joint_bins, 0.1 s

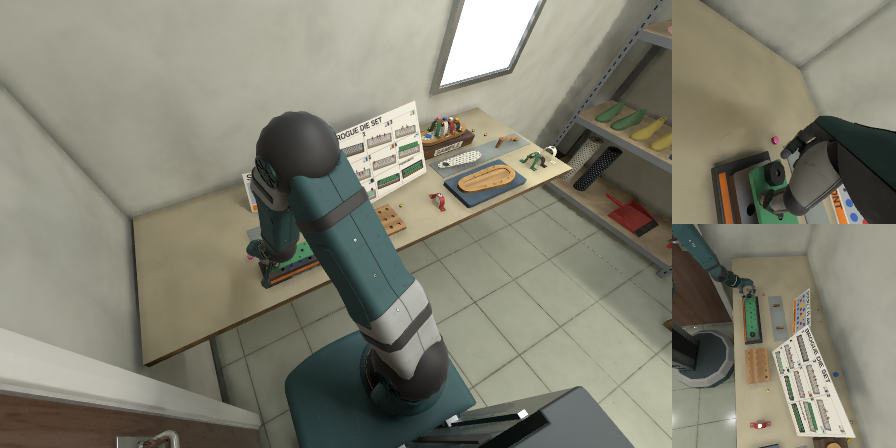R joints -21 36 130 -24 -20, 498 171 872, 13 -17 -98, 80 60 0, 32, tips 15 15 124, 15 79 126, 6 44 74. Torso joints 676. Base. Head -23 52. Camera 9 144 1621, 57 -24 -79, -38 -92 0

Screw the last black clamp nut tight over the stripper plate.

127 129 131 120 117 86 128 128 128 128 128 128 128 128 128 128 128 128 128 128 128
